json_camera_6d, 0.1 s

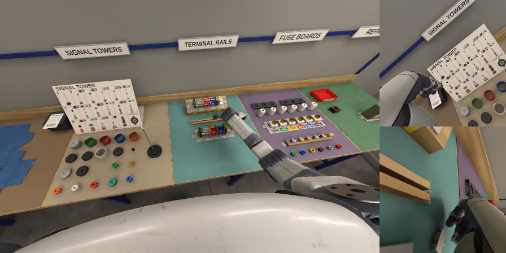R 338 -10 867, 46 67 59, 44 -75 50, 30, tips 16 15 107, 16 78 108, 6 43 74, -10 40 66, -21 39 60. L -549 -39 250, 0 58 81, 15 80 -58, 96, tips 15 12 123, 21 -106 124, 4 -106 125, -13 -107 122, -28 -104 102. Base. Head -9 54. Camera 703, 0 -58 -81
{"right": {"position": [0.338, -0.010, 0.867], "rotation": [-0.774, -0.026, 0.633, 0.437, -0.746, 0.503], "gripper": 0.030, "thumb": [0.016, 0.015, 0.107], "index": [0.016, 0.078, 0.108], "middle": [0.006, 0.043, 0.074], "ring": [-0.010, 0.040, 0.066], "little": [-0.021, 0.039, 0.060]}, "left": {"position": [-0.549, -0.039, 0.250], "rotation": [0.989, -0.120, 0.086, 0.147, 0.804, -0.576], "gripper": 0.096, "thumb": [0.015, 0.012, 0.123], "index": [0.021, -0.106, 0.124], "middle": [0.004, -0.106, 0.125], "ring": [-0.013, -0.107, 0.122], "little": [-0.028, -0.104, 0.102]}, "base": [0.000, 0.000, 0.000], "head": [-0.149, 0.950]}

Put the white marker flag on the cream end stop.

{"right": {"position": [0.338, -0.006, 0.872], "rotation": [-0.776, -0.028, 0.631, 0.436, -0.747, 0.503], "gripper": 0.031, "thumb": [0.016, 0.015, 0.108], "index": [0.016, 0.079, 0.108], "middle": [0.006, 0.043, 0.075], "ring": [-0.010, 0.040, 0.067], "little": [-0.021, 0.039, 0.059]}, "left": {"position": [-0.548, -0.038, 0.250], "rotation": [0.989, -0.120, 0.086, 0.147, 0.805, -0.575], "gripper": 0.096, "thumb": [0.015, 0.012, 0.123], "index": [0.021, -0.106, 0.124], "middle": [0.004, -0.106, 0.125], "ring": [-0.013, -0.107, 0.122], "little": [-0.028, -0.104, 0.102]}, "base": [0.000, 0.000, 0.000], "head": [-0.146, 0.950]}
